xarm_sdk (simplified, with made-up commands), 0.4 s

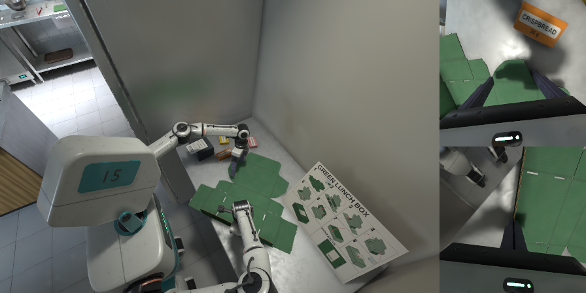R 427 -72 55, 3 2 -100, 78 63 4, 2. L 572 246 34, -18 -15 -97, 76 61 -24, 109. Base. Camera 252 -331 1066, 22 58 -78, 91 -41 -4
right.set_servo_cartesian([426.7, -72.3, 54.5, 177.7, 0.3, 129.0])
right.set_gripper_position(15)
left.set_servo_cartesian([571.9, 246.4, 34.0, -166.4, 0.2, 128.8])
left.set_gripper_position(727)
base.move(0.0, 0.0, 0.0)

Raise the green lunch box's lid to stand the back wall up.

right.set_servo_cartesian([425.8, -73.1, 41.7, 178.2, 0.0, 128.4])
right.set_gripper_position(1)
left.set_servo_cartesian([559.6, 233.8, 78.7, -166.6, 0.1, 128.6])
left.set_gripper_position(600)
base.move(-0.1, -0.1, 0.0)
